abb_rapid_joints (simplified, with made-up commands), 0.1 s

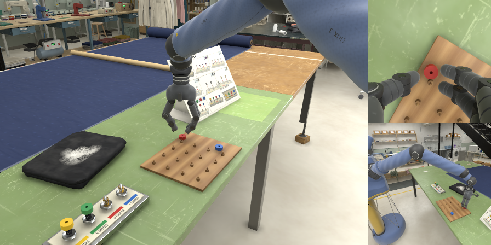R joints -51 133 -10 59 -33 53 -86, 726 -949 914, -1 1 -100, -97 -24 1, 31, tips 0 -28 177, 15 26 178, -15 26 178. Torso joints 616. Base. Camera 358 16 1422, 31 -85 -43, -94 -35 0
MoveAbsJ [-51.2,133.0,-9.7,59.1,-32.9,53.3,-85.8], v10, fine, tool0;
g_MoveTo 30.9;
Set_thumb [0.0,-27.5,176.8];
Set_index [15.2,26.1,177.8];
Set_middle [-15.2,25.7,177.5];
Set_torso [615.5];
Set_base [0.0,0.0,0.0];

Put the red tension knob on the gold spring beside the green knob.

MoveAbsJ [-51.4,133.2,-10.5,59.7,-30.9,52.7,-88.6], v60, fine, tool0;
Set_thumb [0.0,-27.6,176.7];
Set_index [15.2,25.5,178.1];
Set_middle [-15.2,25.2,177.5];
